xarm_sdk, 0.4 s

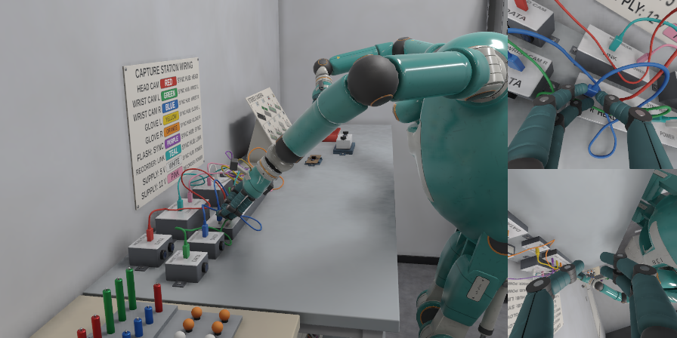R 414 -308 1005, -12 74 -67, -97 7 25, 23, tips 0 -21 145, 12 19 147, -12 19 147. L 600 304 866, 72 -4 -69, 22 -93 29, 5, tips 0 13 145, 12 -14 147, -12 -4 145. Base. Camera 229 1506 1275, 23 -94 -24, -97 -23 -3
right.set_servo_cartesian([414.2, -308.4, 1004.8, 159.8, 44.7, -108.4])
right.set_gripper_position(153)
right.move_thumb(0.0, -20.6, 145.5)
right.move_index(11.5, 19.3, 146.8)
right.move_middle(-11.5, 19.2, 146.7)
left.set_servo_cartesian([600.5, 303.9, 865.5, 157.5, -41.5, 28.6])
left.set_gripper_position(36)
left.move_thumb(0.0, 13.1, 145.2)
left.move_index(11.5, -14.4, 146.8)
left.move_middle(-11.5, -4.4, 145.5)
base.move(0.0, 0.0, 0.0)

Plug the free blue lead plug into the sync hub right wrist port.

right.set_servo_cartesian([414.7, -308.3, 1004.6, 159.8, 44.7, -108.5])
right.set_gripper_position(152)
right.move_thumb(0.0, -19.9, 144.8)
right.move_index(11.5, 19.1, 146.8)
right.move_middle(-11.5, 19.5, 146.8)
left.set_servo_cartesian([599.8, 303.8, 861.0, 157.6, -41.3, 28.5])
left.set_gripper_position(0)
left.move_thumb(0.0, 5.0, 142.2)
left.move_index(11.5, -6.5, 143.8)
left.move_middle(-11.5, -2.2, 144.3)
